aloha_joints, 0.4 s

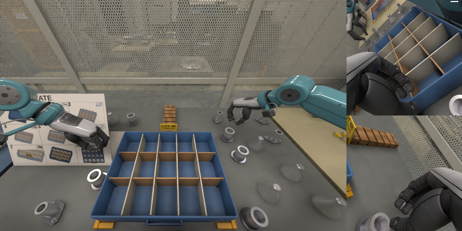R joints 84 64 -72 106 79 -60 11, 535 -276 992, -1 0 -100, 86 51 -1, 16, tips 15 31 124, 24 62 125, 6 62 125. L joints 78 77 -63 120 116 -73 -45, 378 260 1016, 0 0 -100, -8 100 0, 16, tips 15 -31 125, 24 -62 125, 6 -62 125. Torso joints 288. Base. Head 0 41. Camera 160 0 1351, 75 0 -66, 0 -100 0
[1.368, 1.341, -1.094, 2.096, 2.022, -1.266, -0.792, 0.17, 0.015, -0.031, 0.125, 0.024, -0.062, 0.125, 0.006, -0.062, 0.125, 1.470, 1.120, -1.260, 1.843, 1.385, -1.055, 0.195, 0.17, 0.015, 0.031, 0.124, 0.024, 0.062, 0.125, 0.006, 0.062, 0.125, 0.288, 0.000, 0.000, 0.000, 0.001, 0.722]

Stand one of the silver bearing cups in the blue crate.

[1.368, 1.342, -1.094, 2.096, 2.022, -1.266, -0.793, 0.17, 0.015, -0.031, 0.125, 0.024, -0.063, 0.126, 0.006, -0.062, 0.125, 1.465, 1.119, -1.262, 1.834, 1.377, -1.048, 0.194, 0.17, 0.016, 0.031, 0.124, 0.024, 0.063, 0.126, 0.006, 0.062, 0.125, 0.288, 0.000, 0.000, 0.000, 0.001, 0.723]
